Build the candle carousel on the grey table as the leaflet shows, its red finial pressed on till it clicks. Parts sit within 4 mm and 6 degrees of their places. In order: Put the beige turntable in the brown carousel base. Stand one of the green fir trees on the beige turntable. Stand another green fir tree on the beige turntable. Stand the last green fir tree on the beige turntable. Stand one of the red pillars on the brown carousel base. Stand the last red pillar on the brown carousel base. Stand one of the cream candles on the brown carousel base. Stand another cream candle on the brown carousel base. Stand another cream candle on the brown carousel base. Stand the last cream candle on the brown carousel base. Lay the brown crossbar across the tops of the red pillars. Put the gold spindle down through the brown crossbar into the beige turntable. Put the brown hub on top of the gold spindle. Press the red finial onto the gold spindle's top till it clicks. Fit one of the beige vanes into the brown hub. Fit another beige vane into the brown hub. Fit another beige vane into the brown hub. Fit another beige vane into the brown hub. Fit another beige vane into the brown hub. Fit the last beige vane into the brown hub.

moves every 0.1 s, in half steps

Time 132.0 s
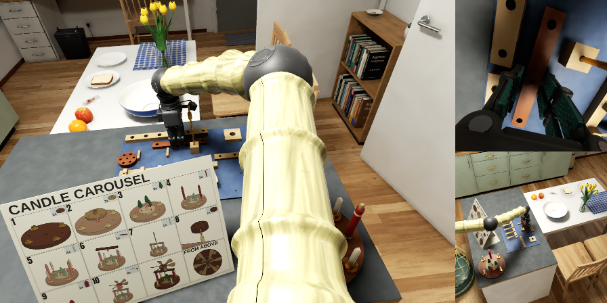C544 R451667445501600500509500400034e520563358

R500508500
hold
hold
hold
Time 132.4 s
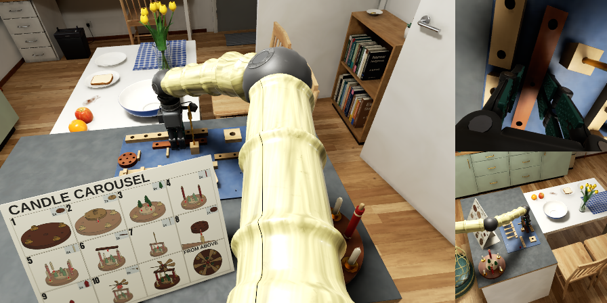C544 R451668445501600500509500400034e520564358

R499500498500500500487
hold
hold
hold
hold
